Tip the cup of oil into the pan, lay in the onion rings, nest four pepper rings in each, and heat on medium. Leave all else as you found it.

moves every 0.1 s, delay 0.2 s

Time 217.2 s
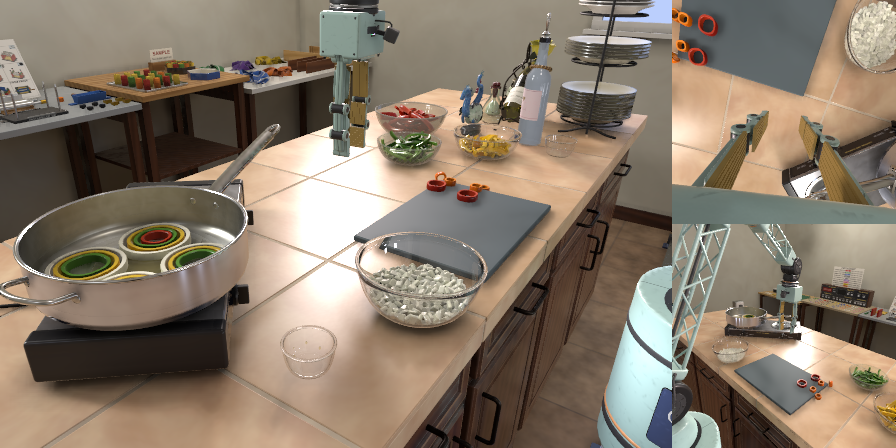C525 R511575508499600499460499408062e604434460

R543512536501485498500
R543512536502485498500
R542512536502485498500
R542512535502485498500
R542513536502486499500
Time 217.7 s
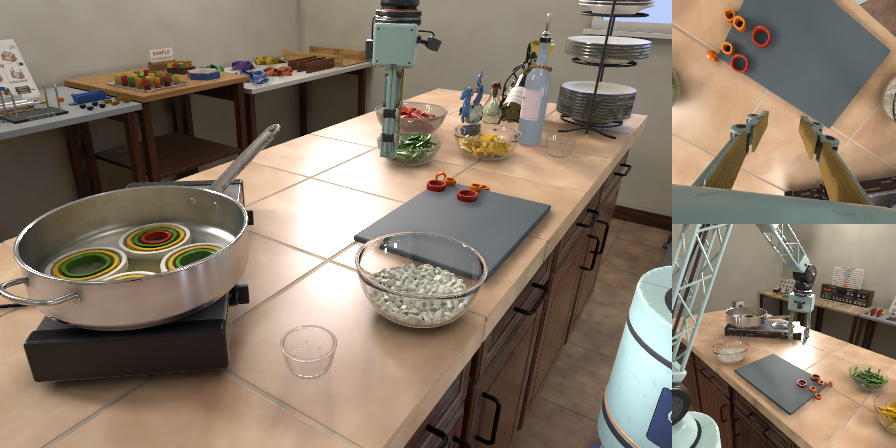C525 R531581524498600499484499401062e611432466

R542515535501488499500
R541516536501490498500
R539520534502493498500
R536524531502496498500
R527526523
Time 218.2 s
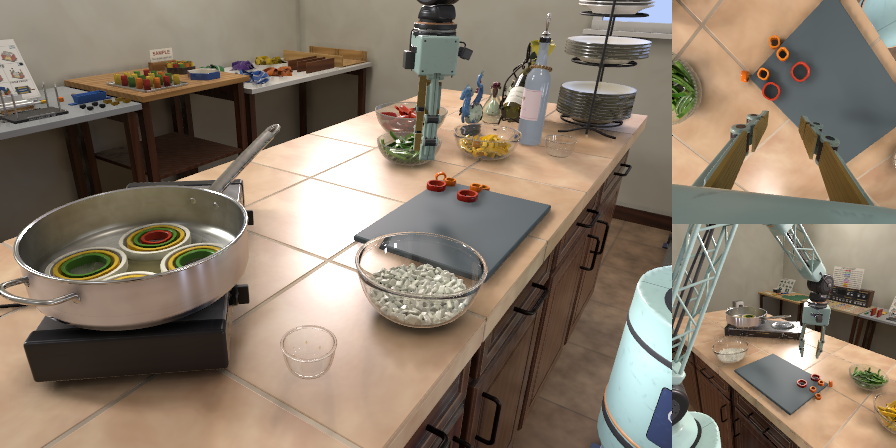C525 R554590544499600499507499400062e619433477

R514525514
R506517505
R501508502502500499500
hold
hold
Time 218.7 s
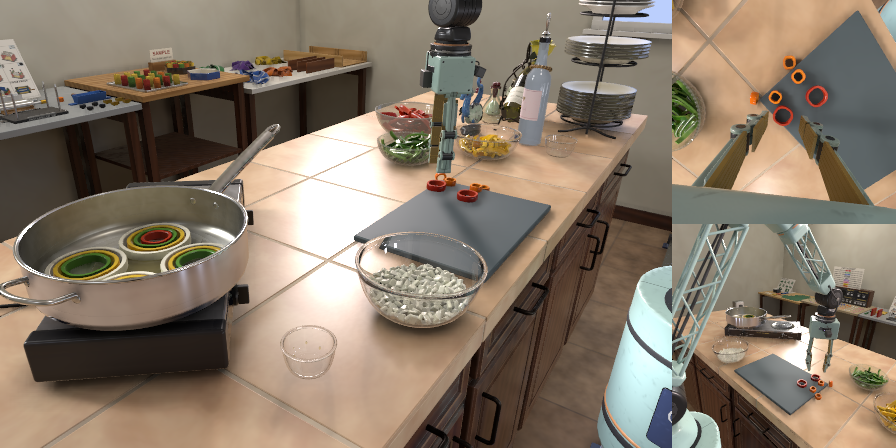C525 R562599550499600499509499400062e619435484

R499500500
R499503500
R499509500
R498516501
R498521501
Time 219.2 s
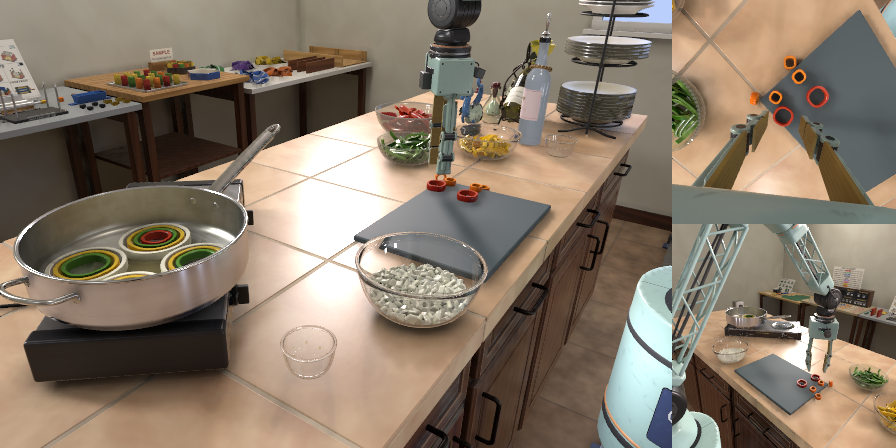C525 R562601550500600500509500400062e618436484

R498521501
R499516500
R500510500
hold
hold
